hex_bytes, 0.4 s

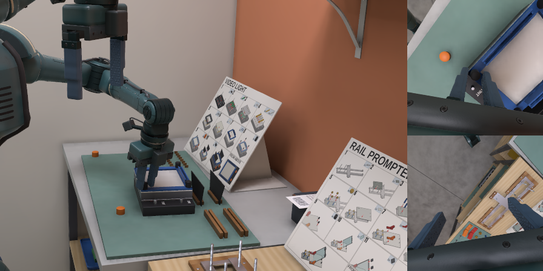R -156 175 869, 0 100 0, 37 0 93, 110. L -127 536 1399, -16 97 18, 73 -1 68, 25. Base. Camera 620, 1 28 96, 100 -4 0

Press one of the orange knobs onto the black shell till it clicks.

80080080080080080000080D7FC7BD800800800CD2800800800
